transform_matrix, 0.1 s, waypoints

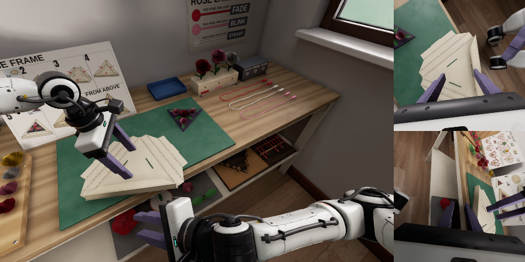R 297 114 801, 36 71 -60, 78 13 62, 32. L 470 163 836, 1 -25 -97, -100 -4 0, 88. Base. Head -6 46. Camera 150 -8 1272, 69 -7 -72, -10 -99 0
right matrix: -0.520 0.776 0.358 0.297 0.688 0.131 0.714 0.114 0.507 0.617 -0.602 0.801; gripper: 0.032
left matrix: 0.041 -0.999 0.008 0.470 -0.967 -0.042 -0.250 0.163 0.250 0.002 -0.968 0.836; gripper: 0.088
base: 0.000 0.000 0.000
head: -0.101 0.800

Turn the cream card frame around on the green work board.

right matrix: -0.512 0.783 0.354 0.297 0.693 0.133 0.708 0.114 0.507 0.608 -0.611 0.800
left matrix: 0.040 -0.999 -0.003 0.414 -0.999 -0.039 -0.020 0.157 0.019 0.004 -1.000 0.833; gripper: 0.048
head: -0.107 0.802
